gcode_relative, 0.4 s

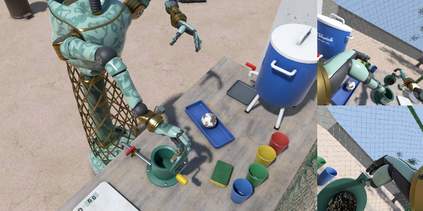R 653 -180 255, 68 0 -73, 73 0 68, 20, tips 13 24 104, 18 56 105, 4 57 105. L 418 112 389, 38 -87 -31, -91 -40 1, 81, tips 13 10 103, 18 -89 104, 3 -89 105. Camera 915 -626 1083, -42 49 -76, 76 65 0

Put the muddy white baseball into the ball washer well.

T1 G91 G1 X5.1 Y-0.4 Z-0.1 A-0.3 B0.4 C0.0 S22.5
T2 G91 G1 X0.4 Y-0.2 Z-0.1
